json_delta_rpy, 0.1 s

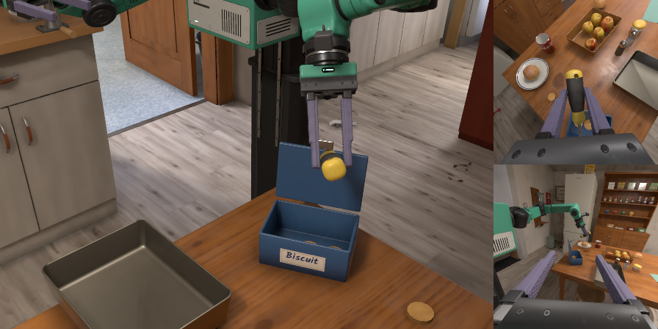R 481 -27 370, -30 95 -10, 95 30 0, 80. L 392 575 261, 39 47 -80, 69 -72 -9, 33. Camera 933 982 663, -58 -63 -53, -74 68 0

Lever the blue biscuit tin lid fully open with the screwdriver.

{"left": {"position": {"x": -0.6, "y": -0.5, "z": -0.1}, "grip": 0.29}}
